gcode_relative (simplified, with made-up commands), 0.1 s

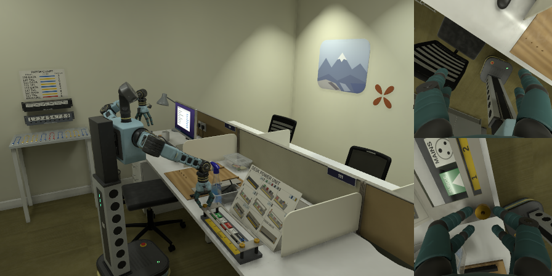R 246 -537 838, 0 -4 -100, -90 44 -2, 32, tips 18 -24 131, 19 24 131, -19 24 131, -19 -23 131. L 310 322 1126, 0 1 -100, 34 -94 -1, 112, tips 19 66 131, 19 -66 131, -19 -66 131, -19 66 131. Base. Camera -634 -1800 1672, 56 78 -28, 81 -59 -2

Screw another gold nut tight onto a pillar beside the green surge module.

T1 G91 G1 X0.0 Y0.0 Z0.0 A0.0 B0.0 C0.5 S31.5
